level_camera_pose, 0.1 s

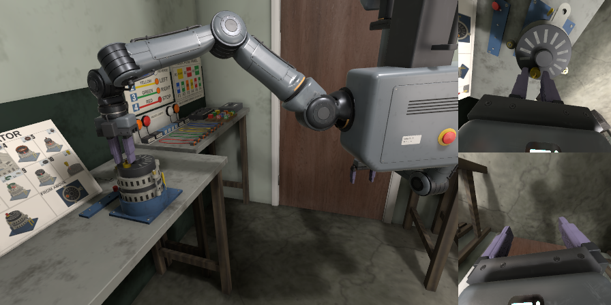R 673 703 1204, 0 100 0, -100 0 -5, 94. L -314 266 654, 0 100 0, 99 0 -10, 28. Base. Camera 1288, -3 38 92, 100 7 0
R668676551500600500400500495094 L421566413500600500599500490028 B500500500

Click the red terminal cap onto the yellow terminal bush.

L418561417500600500600500499028
